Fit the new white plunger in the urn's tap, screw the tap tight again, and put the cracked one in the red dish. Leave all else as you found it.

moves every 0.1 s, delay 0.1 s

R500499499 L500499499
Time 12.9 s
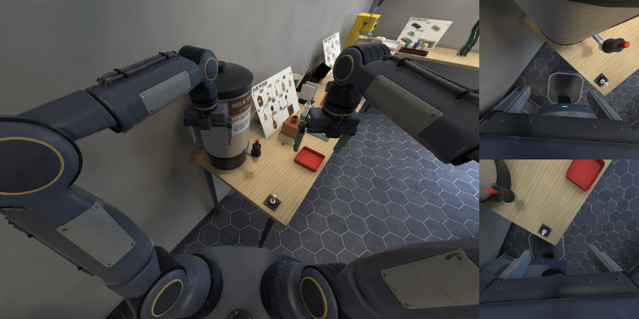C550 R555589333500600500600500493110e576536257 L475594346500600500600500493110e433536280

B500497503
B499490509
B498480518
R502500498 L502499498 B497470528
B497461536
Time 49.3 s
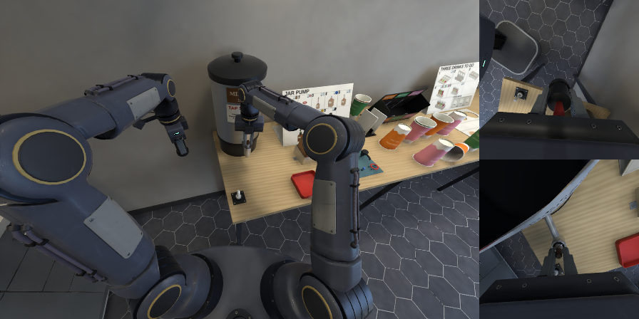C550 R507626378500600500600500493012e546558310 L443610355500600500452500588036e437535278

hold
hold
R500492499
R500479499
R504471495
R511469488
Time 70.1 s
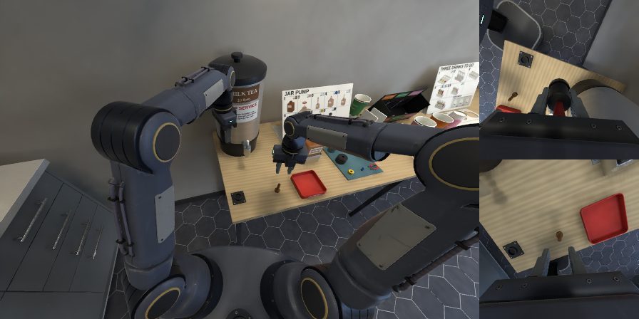C550 R542635343500600500600500493035e572540280 L487610370499600500452500588036e462543297

R500531499 L545502516
R499516499 L533508510
L518514505
L506510502
hold
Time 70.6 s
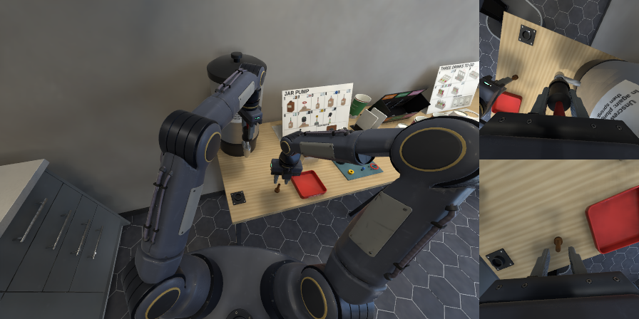C550 R542650342500600500600500493035e570543287 L507614378499600500452500588036e475553306

hold
hold
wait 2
R499499500 L498499498
hold
hold
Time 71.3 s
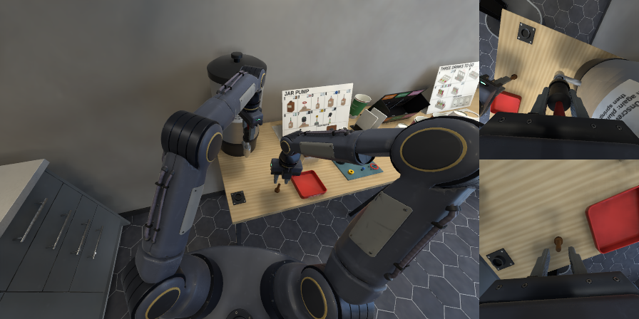C550 R542650342500600500600500493035e570543287 L507614378500600500452500588036e475553306

hold
R499500499 L499508500
L499516500
L499520500
L499520499
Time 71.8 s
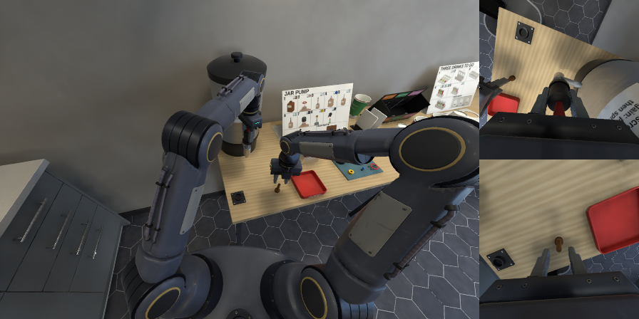C550 R542650342500600500600500493035e570543287 L507619378500600500452500588036e475554306

L499517499
L500512499
L500509499
L499508499500504500500
L499504499500523500500
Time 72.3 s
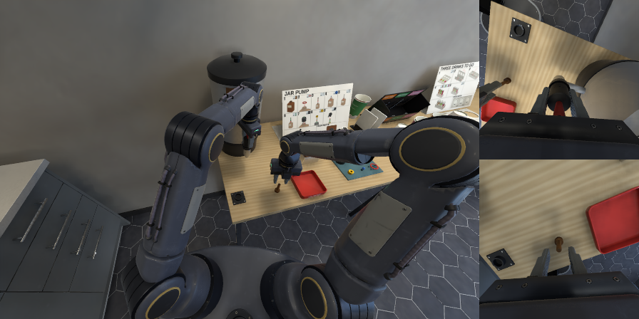C550 R542650342500600500600500493035e570543287 L507627378500600500452500588036e476555307

L499502500500543500500
L499502500500551500500
L499502500500554500500
L499502500500554500500
L499502500500554500500
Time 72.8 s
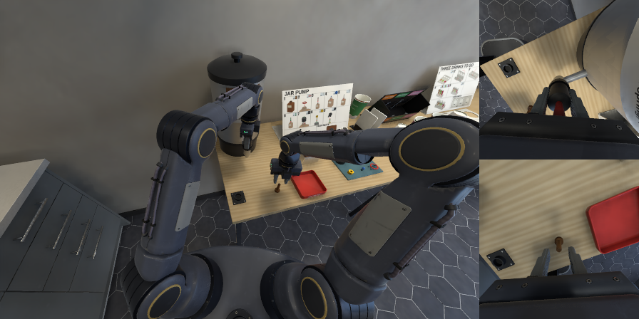C550 R542650342500600500600500493035e570543287 L507627378500600500533500594036e472555310

L499502500500554500500
L500502500500554500500
L500502500500555500500
L500502500500554500500
L500502500500555500500
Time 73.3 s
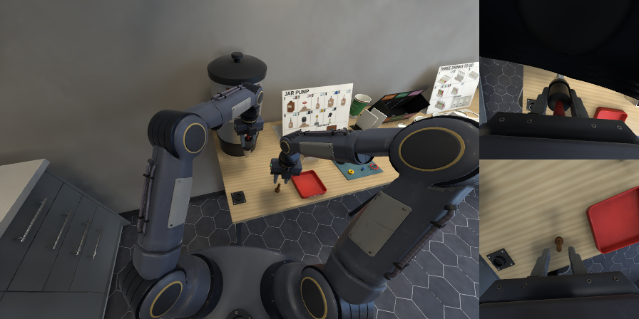C550 R542650342500600500600500493035e571543287 L507628378500600500598500520036e466556313

R500499499 L500502500500554500500
L501502500500554500500
L501502500500555500500
L501502500500554500500
L501502500500553500500
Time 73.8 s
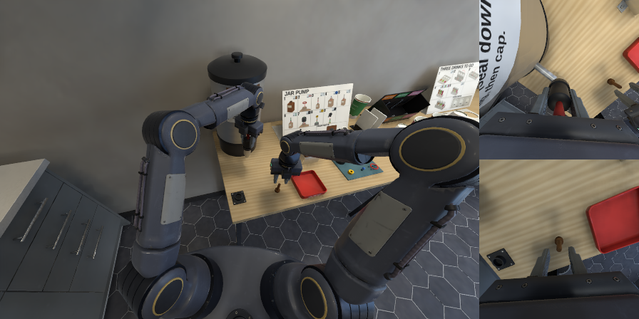C550 R542650342500600500600500493035e571543287 L507628378500600500568500427036e461557316

L501502500500554500500
L501502500500553500500
L501502499500555500500
L501502499500551500500
L501502499500532500500
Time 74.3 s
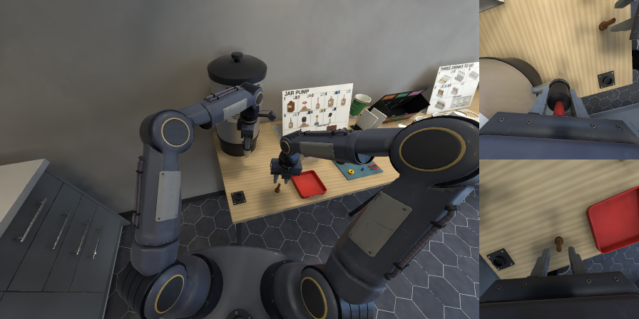C550 R542650342500600500600500493035e571543287 L507628378500600500475500403036e457560318

L501502499500511500500
hold
hold
L501502499500500500511
hold
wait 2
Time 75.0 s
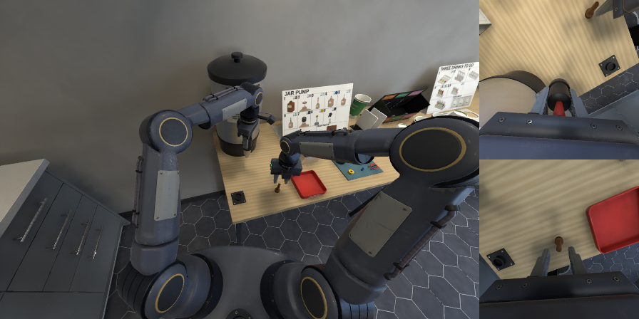C550 R542650342500600500600500493035e571543287 L507628378500600500457500410036e456561319

hold
hold
L499499499500497500500
L499499499500477500500
L500499499500456500500
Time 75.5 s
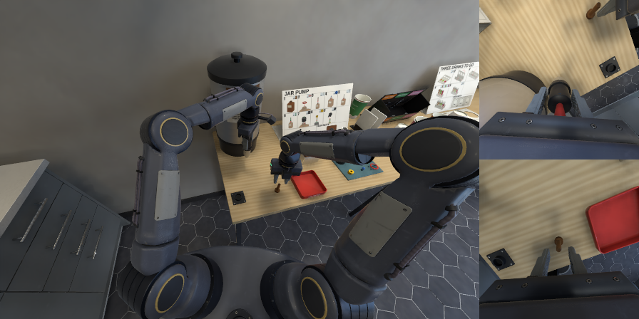C550 R542650342500600500600500493035e570543287 L507629378500600500463500407047e456561319

L500498499500447500500
L499499499500445500500
L499499499500445500500e506498497
L499499499500446500500
L500499500500445500500
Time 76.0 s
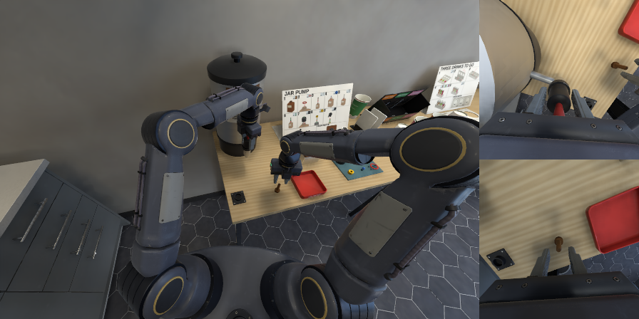C550 R542650342500600500600500493035e570543287 L507628378500600500559500419047e460558317

L500499499500444500500
L499499499500446500500
L498499499500446500500
L499499499500446500500
L499499499500446500500
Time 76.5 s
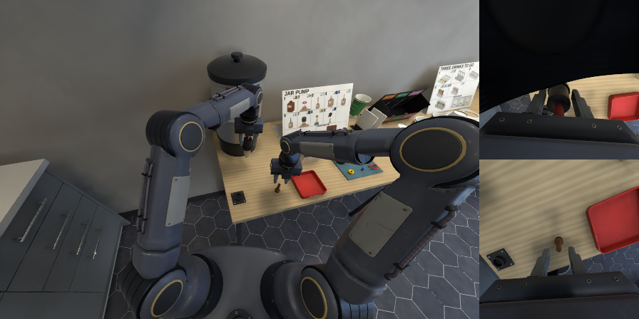C550 R542650342500600500600500493035e570543287 L507628378500600500599500511047e464556314

L499499499500445500500
L500499499500445500500
L499499499500446500500
L499499499500446500500
L499499498500445500500
